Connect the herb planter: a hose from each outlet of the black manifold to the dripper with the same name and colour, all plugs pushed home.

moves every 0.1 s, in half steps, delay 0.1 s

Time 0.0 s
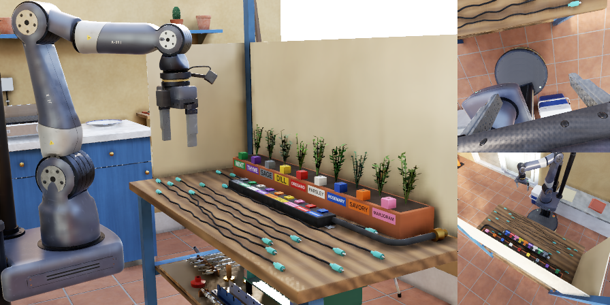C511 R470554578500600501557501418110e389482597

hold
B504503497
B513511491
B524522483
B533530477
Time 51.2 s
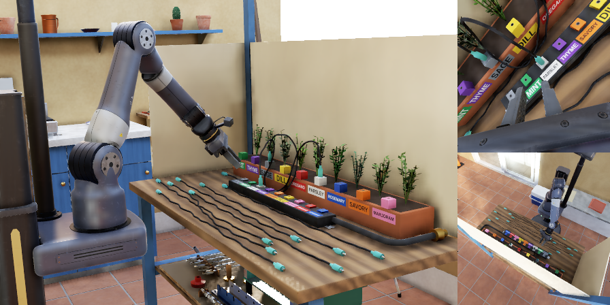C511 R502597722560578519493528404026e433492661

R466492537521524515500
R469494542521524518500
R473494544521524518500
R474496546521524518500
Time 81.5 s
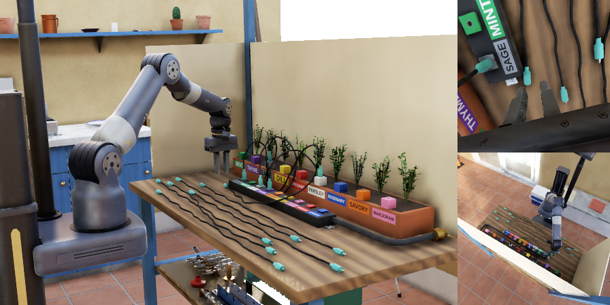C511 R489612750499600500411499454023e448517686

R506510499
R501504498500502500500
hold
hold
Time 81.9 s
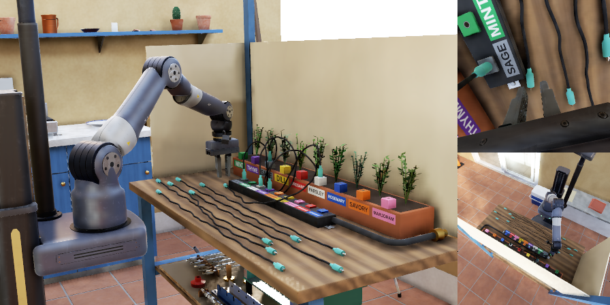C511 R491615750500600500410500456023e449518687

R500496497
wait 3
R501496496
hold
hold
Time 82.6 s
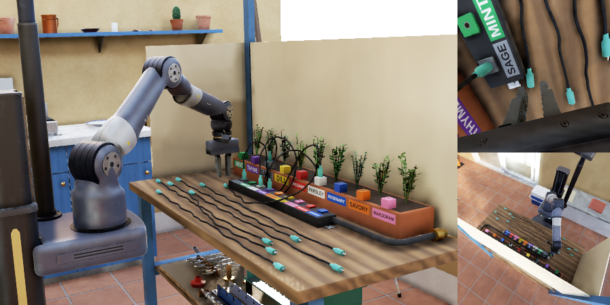C511 R491614750500600500410500456023e449517687

hold
R503512500500512500497
R506528502500524500500
R506532502500522500500
R503528502501514498500
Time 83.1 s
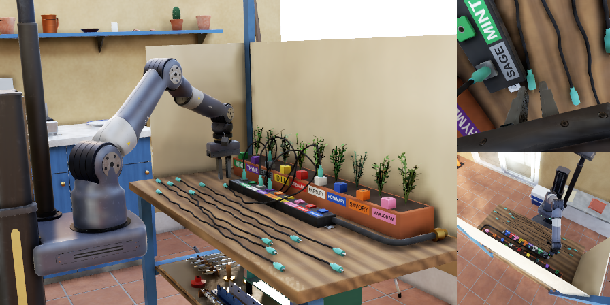C511 R492618751500600500406499466020e450521689

R502524501
R498520499
R500508497500500500500
R500500497
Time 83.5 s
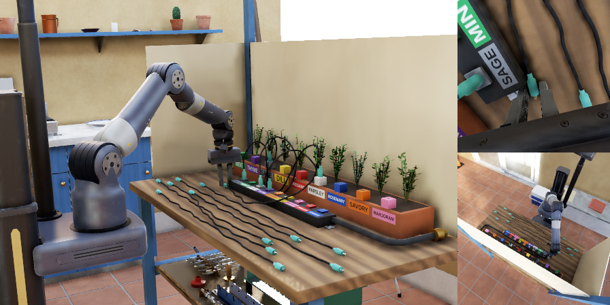C511 R492624751500600500405500470020e451523690

R500498497500500500480
hold
hold
hold
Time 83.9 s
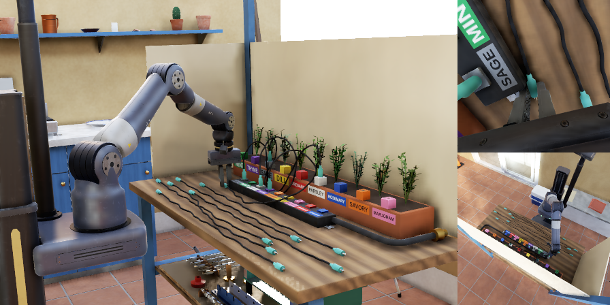C511 R492624751500600500405500470013e451523690

R498496499503500500500
R491492499510500503500
R484490501518500506500
R483492503520502507500
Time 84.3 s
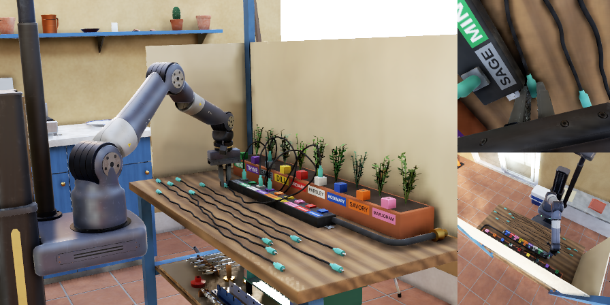C511 R491623752499600505405500470012e451520688

R483494503520502507500
R483496503518500506500
R482496501521500505500
R479498502524500508500
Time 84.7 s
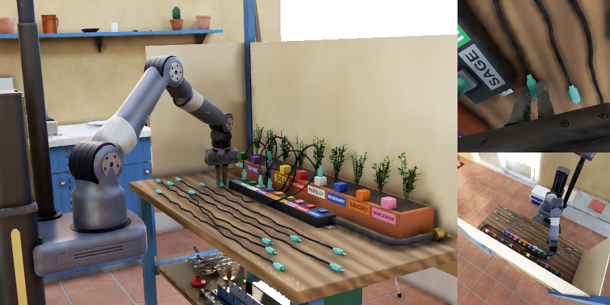C511 R487622753494598519404500471012e450515684

R479498502526500509510
R486500502523500506509
R496498499518502506500
R499496494523500506500
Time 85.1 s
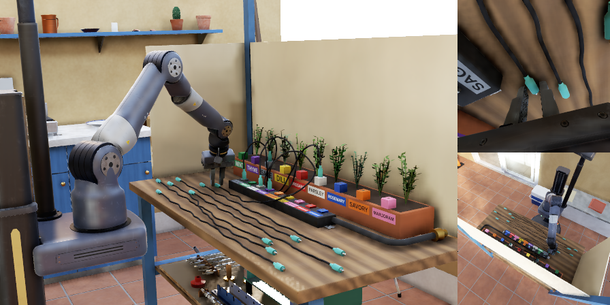C511 R484622754489593536404500471021e451513681

R500496493529500508500
R501496491532500511500
R500496493533500509500
R500494493533500509500
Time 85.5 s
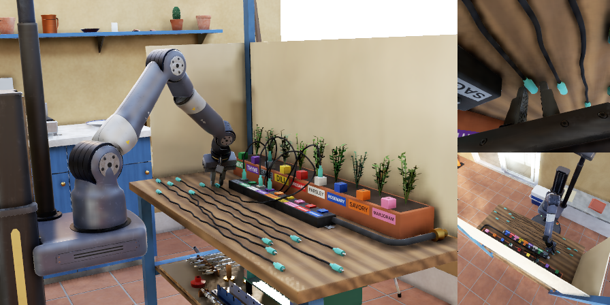C511 R484622753484582555404500472021e455512676

R500494493529500508500
R501496496518500503500
hold
R498496499502498501500
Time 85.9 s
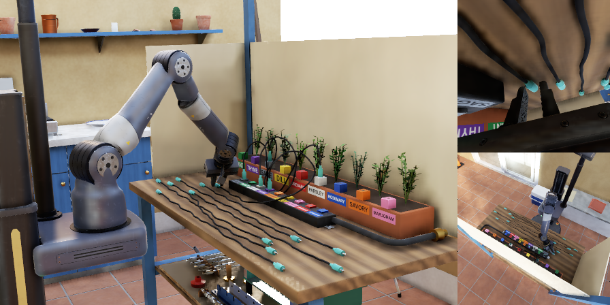C511 R484621752481571568404501472021e458513675

hold
R501498498500500500500
hold
R500502500
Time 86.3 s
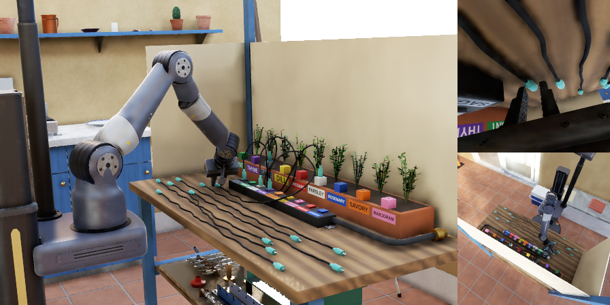C511 R484621752480571568404500472021e458513675

R500508500
R500508500
R500506500
hold
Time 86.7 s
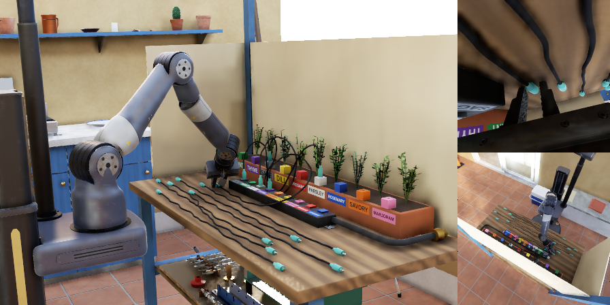C511 R485623752480571568404500472021e459515676

R498500499
R498500499500500500479
hold
hold
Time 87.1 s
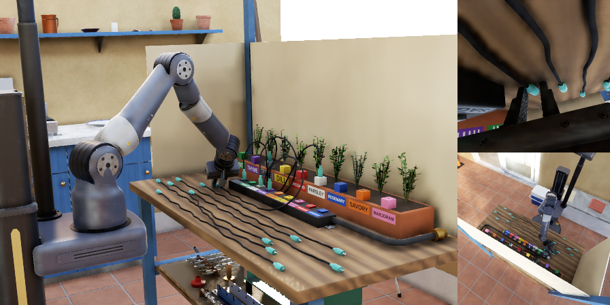C511 R484623752480571568404500471016e459515676

hold
R500496500
R501484498
R500470497499496494500
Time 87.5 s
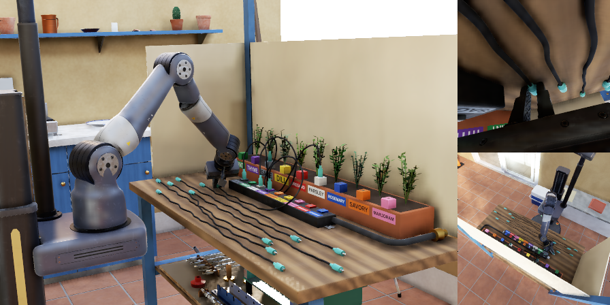C511 R485622753480571568404500472012e459514675

R500458497497490488500
R498452499491484481500
R500448497489480477500
R500446497489478475500
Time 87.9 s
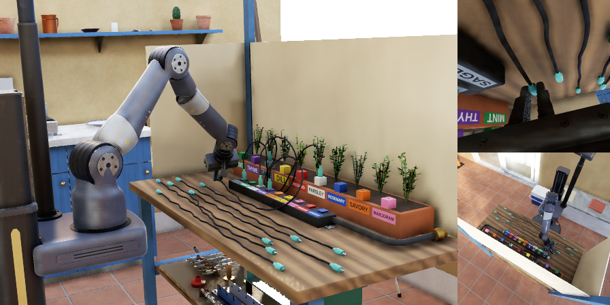C511 R485614752482576563408509463012e453508672

R501444498488478472500
R503444500488478472500
R504444501488476472500
R507446500488476472500
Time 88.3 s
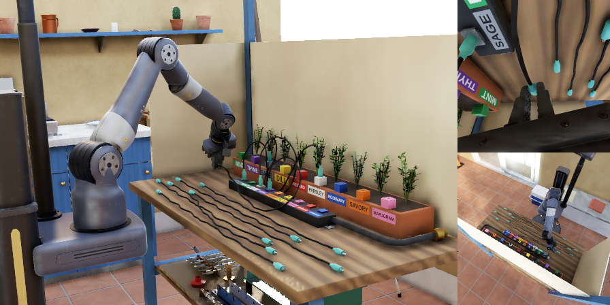C511 R485602752489584553419523446012e446502670

R509446501487478473500
R510446503487478473500
R510446503488476472500
R514446505488476472500
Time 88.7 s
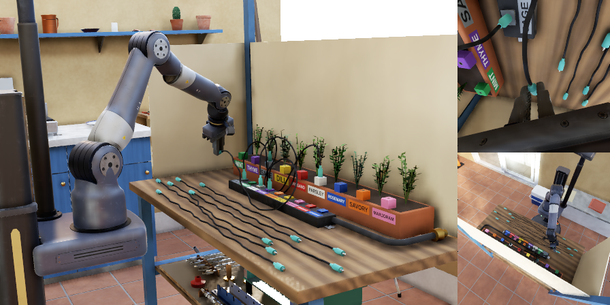C511 R487590753498590544436533431012e441498668

R515448506488478472500
R518450506488478472500
R523450506488476472500
R523452509487478473500
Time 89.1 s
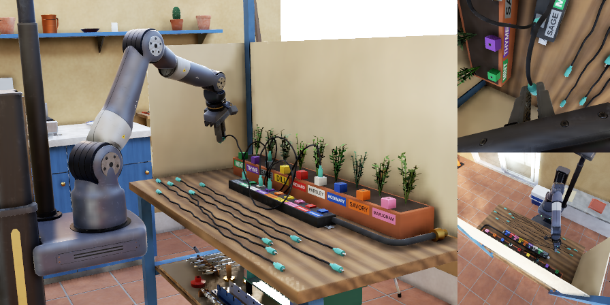C511 R491579755511592536457537418012e438497668

R527456510487478473500
R531460512488478472500
R535466516488478472500
R540474517488476472500
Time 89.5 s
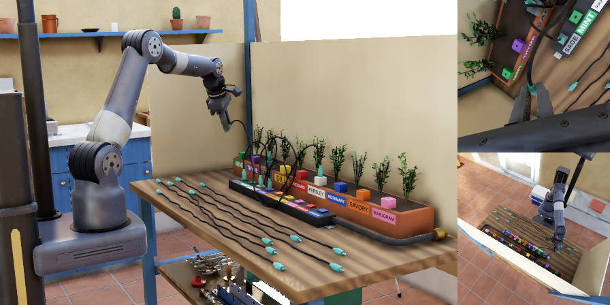C511 R498570758524592531480536409012e438499671

R544494517488476472500
R541512518488478472500
R537526517488478472500
R531534515488476472500
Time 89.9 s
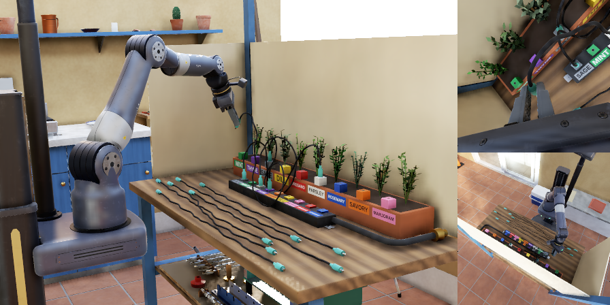C511 R507571763538588528504529404012e440503676

R529540511490476473500
R527540510490478473500
R526542509488478472500
R525542510488478472500
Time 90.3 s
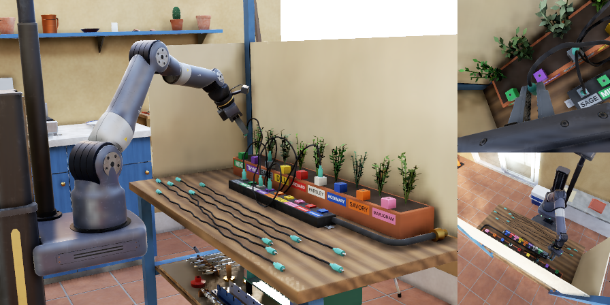C511 R513580766551581529526518405012e442507680

R523540509489478475500
R519534508492480477500
R515528506493486483500
R512522504495492489500
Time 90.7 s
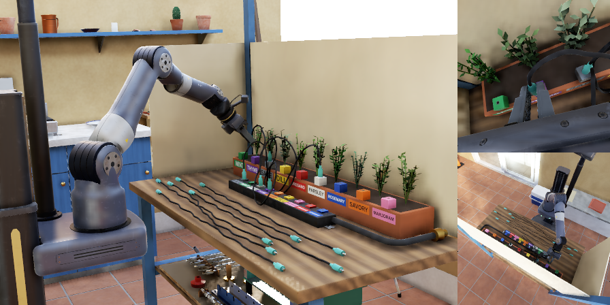C511 R518589769561573532543504410012e443511684

R509516501497494493500
R506510499
hold
hold
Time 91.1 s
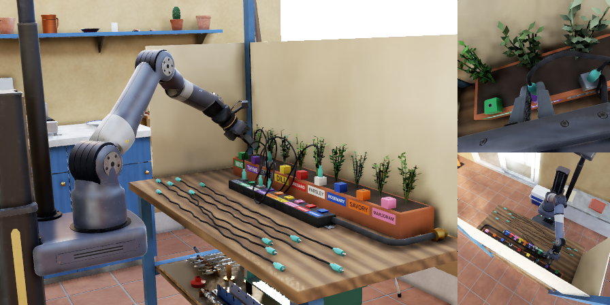C511 R520592769563571532546500411012e444513685

R500498497501500498500
R501506498500498497500
R501514498499498494500
R501516498
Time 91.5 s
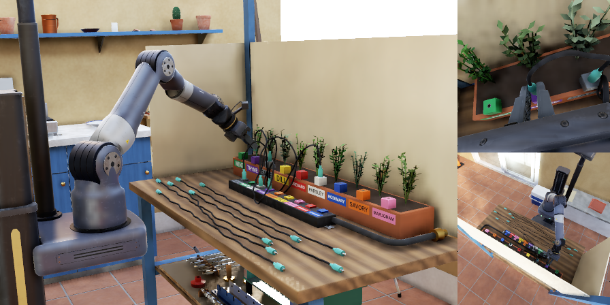C511 R521594770563570533546499411012e445513686

R500514497
R500516497499500502500
R500522497498500503500
R498530496496500505500
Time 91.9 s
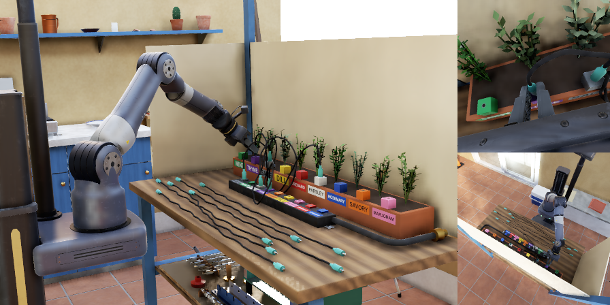C511 R521597770564569533546499411012e445515687

R497536498496500509500
R498546496
R496546495494500508500
R496548495494500508500
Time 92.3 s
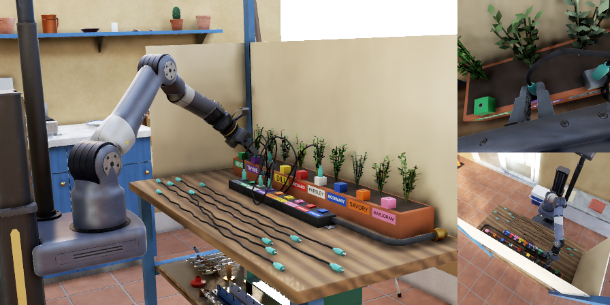C511 R521598770564570533546499411012e446516688

R496546495
R496528495495500506500
R498512496495500504500
R498502496496500502500
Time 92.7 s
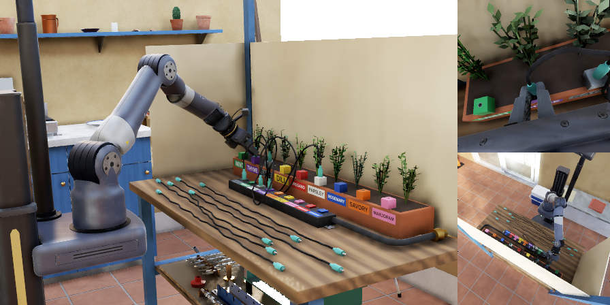C511 R521599770564570533547499412012e446516687

R497496498500500500500
R497494498
hold
hold
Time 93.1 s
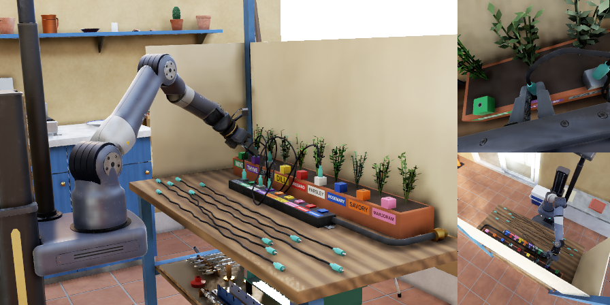C511 R521599770564570532547498412012e445515687

R497494498500500500510
R497494498500500500508
hold
hold
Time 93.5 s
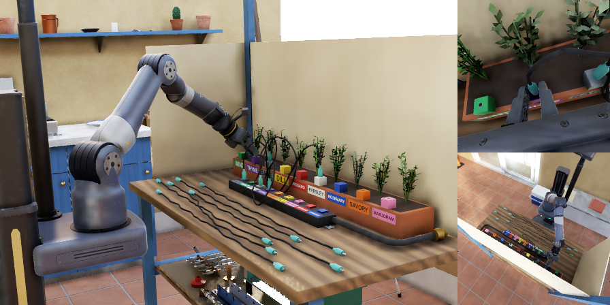C511 R520598770564570532547498412022e445515687

R496494495
R489482492
R478470486502502504500
R469460482505508511500
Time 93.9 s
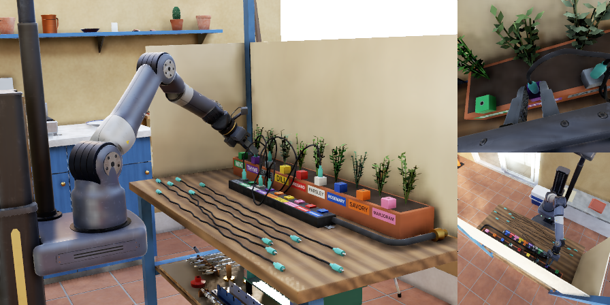C511 R519596769564570532546499411020e443512685

R467456481506514519500
R467456481508520526500
R469456482512522528500
R470456480512522528500
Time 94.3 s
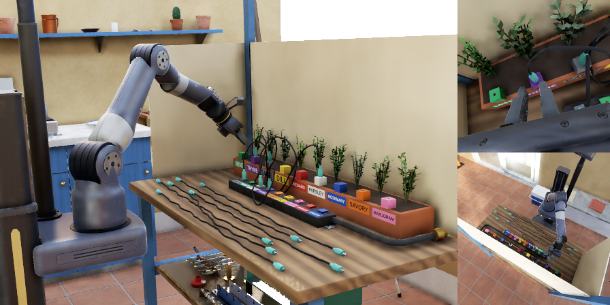C511 R512587765556578529535510407020e440506680

R470456480509522529500
R470458480509522529500
R468456479510522530500
R470456476510520530500
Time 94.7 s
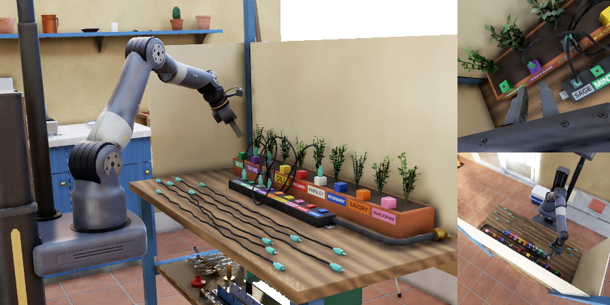C511 R505577761542586527515523404020e438501675

R470460473510522530500
R467466471510522527500
R463478469510522527500
R459494465509522529500
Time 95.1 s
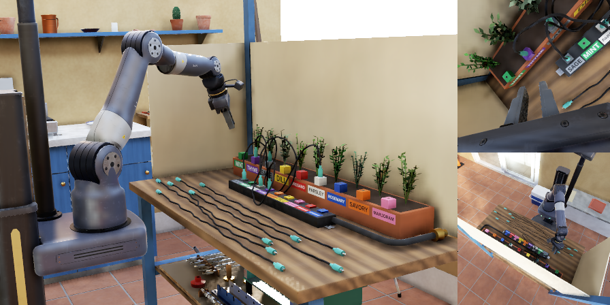C511 R498569756527592528493531405020e436497669

R460510463510522530500
R460522466510522530500
R465532470509520529500
R470538473510520527500
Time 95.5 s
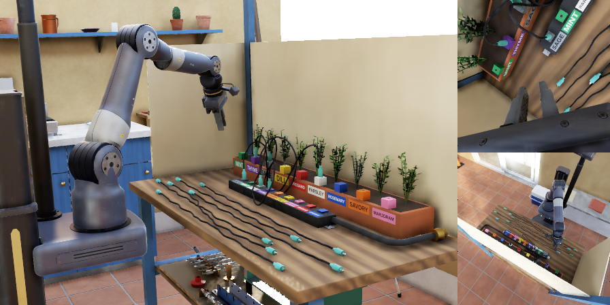C511 R489572749512594532470534411020e435494663

R473540476512522528500
R475542480510522530500
R479546482510522530500
R479550488510522527500
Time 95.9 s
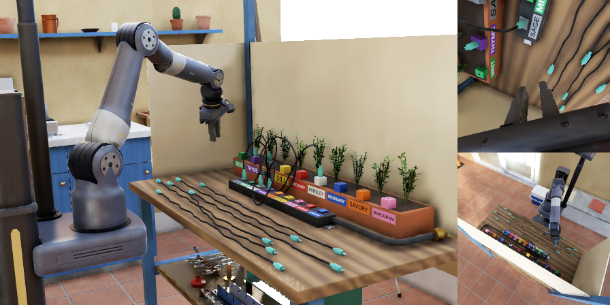C511 R483582745497592539449532420020e437493661

R480550490509522529500
R482550494510520530500
R487552498512520528500
R486552502510522527500
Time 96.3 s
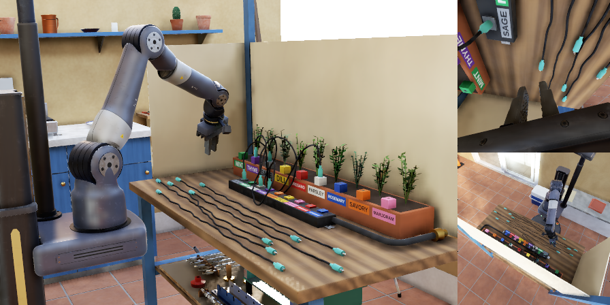C511 R479593743484587547430524433020e442496663

R486550505510522527500
R487550508512522528500
R489548509510520527500
R490544510508518526500
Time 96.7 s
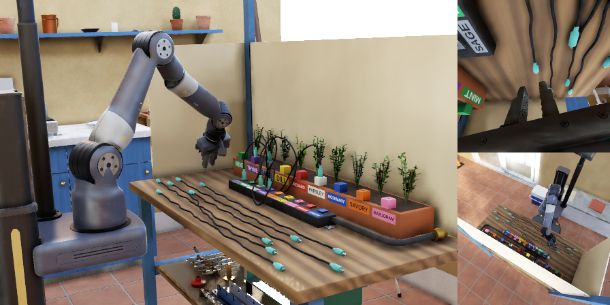C511 R477605745475579557416512447020e449502667

R493540510509516521500
R493530510507512515500
R493522507503508510500
R495516504502504504500
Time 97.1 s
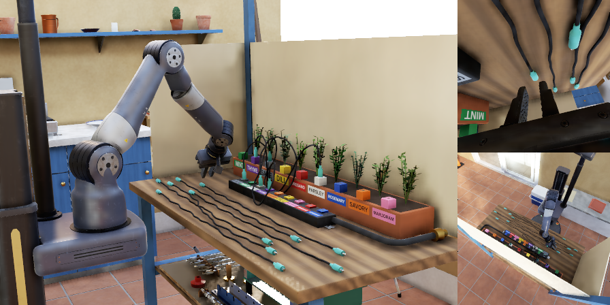C511 R475613748471572563410501457020e453507671

R497508500
R498502499502500501500
hold
hold
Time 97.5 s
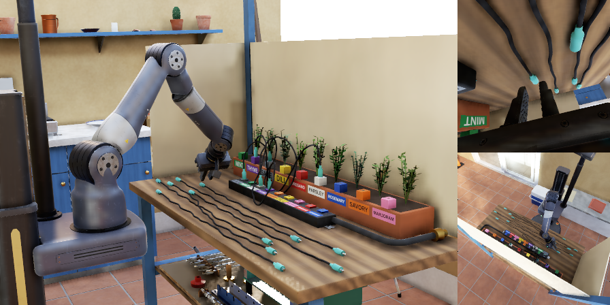C511 R475615748470571564409500458020e454508672

hold
R492510514500496500500
R485524531500494500500
R484528533
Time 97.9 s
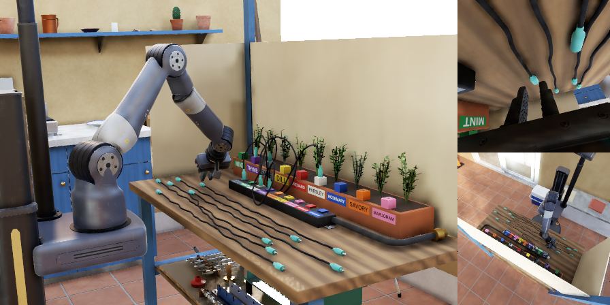C511 R474617751469571564410500456020e455511675

R486526527500498500500
R489520519
R495512511
R498506503
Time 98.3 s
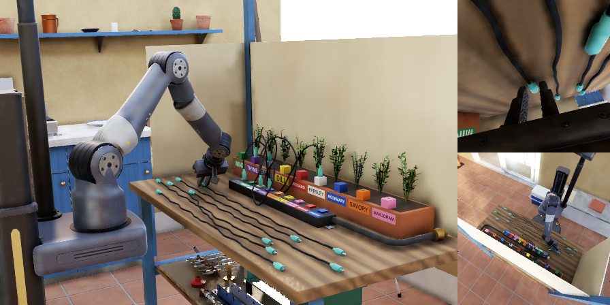C511 R471622756468571563411500455020e455515679

R498502499
hold
R500498497500500500480
hold
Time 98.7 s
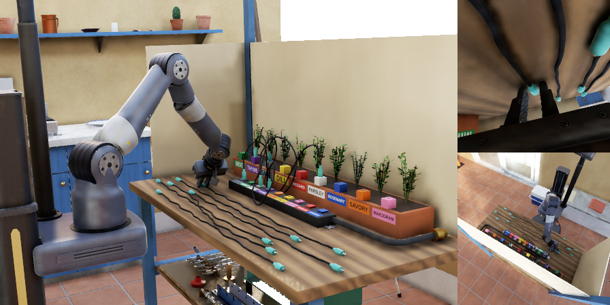C511 R471623757468571563411500455017e455515680

hold
hold
R498496499
R498486499
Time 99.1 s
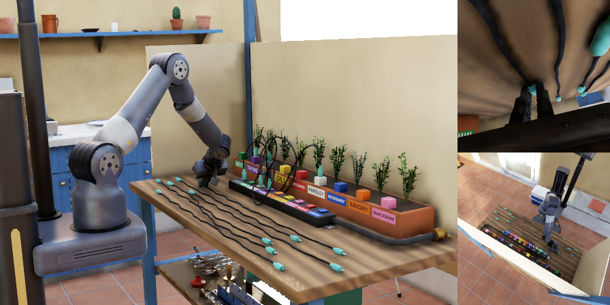C511 R471623757468571563411500455011e455515679

R500470497498498496500
R500450497495494489500
R501434496490490483500
R503422492485488477500
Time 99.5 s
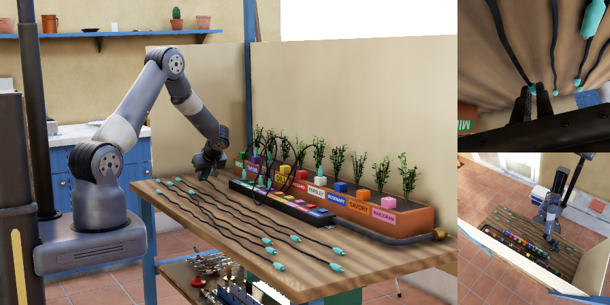C511 R471613756471575559413504451011e450508676

R507414487482484474500
R515414479482484474500
R525422469483484473500
R532430456483484473500
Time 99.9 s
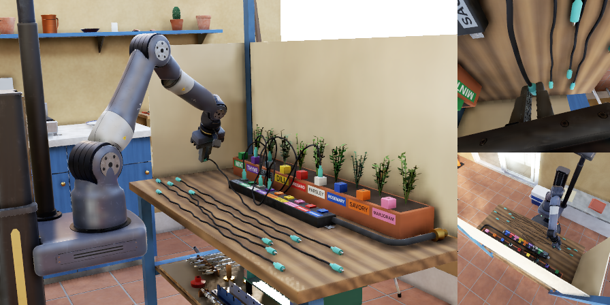C511 R474595752481587545421514440011e441499669

R539436449482484474500
R544444443480484473500
R548454441481484472500
R550462438483484473500
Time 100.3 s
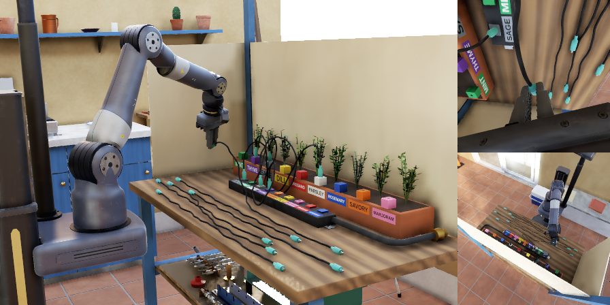C511 R484583741496595531433520429011e437494662

R554468433481484472500
R553476430481484472500
R553482430482484474500
R556488429482484474500
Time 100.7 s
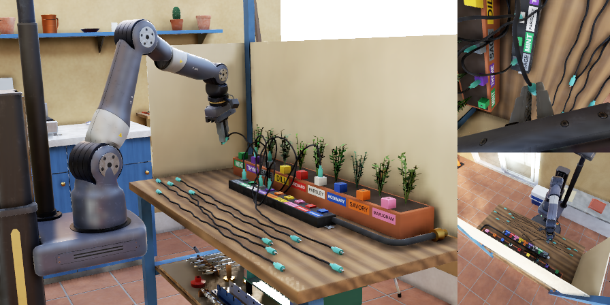C511 R496578726513597519447522418011e435491656

R556496429481484472500
R555502431481484472500
R555510431481484472500
R554518433483484473500
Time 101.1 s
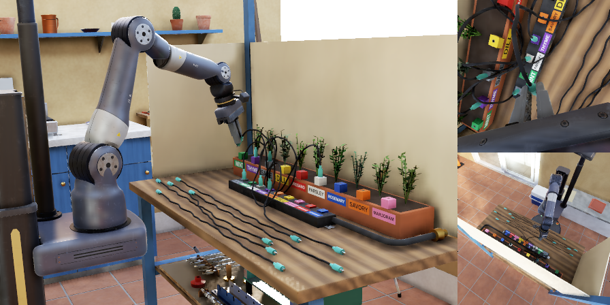C511 R509578711531595508463520409011e435489652

R554526436483484473500
R554538443481484472500
R552548449481484472500
R549552459482486474500
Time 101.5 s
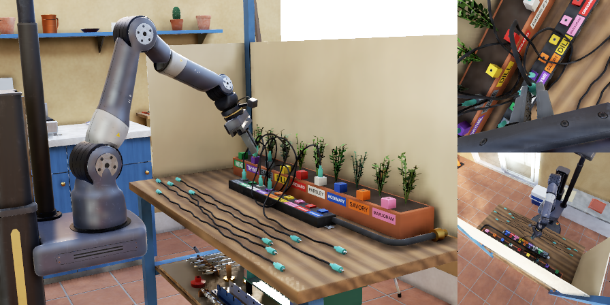C511 R521587699550587501478513403011e437490651

R545554468483486475500
R540552479486486478500
R532546486489488482500
R527542490490492483500
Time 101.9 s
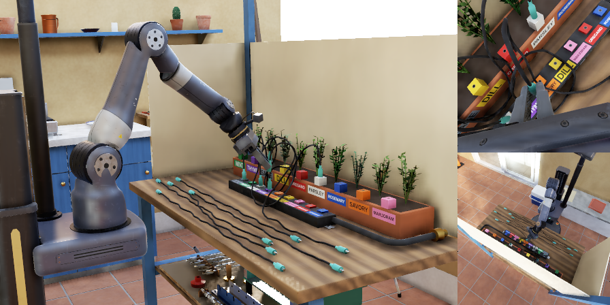C511 R530598694564577497490505401011e445495656

R522536494491492486500
R518528496493494490500
R515522496497496493500
R510516497498498496500
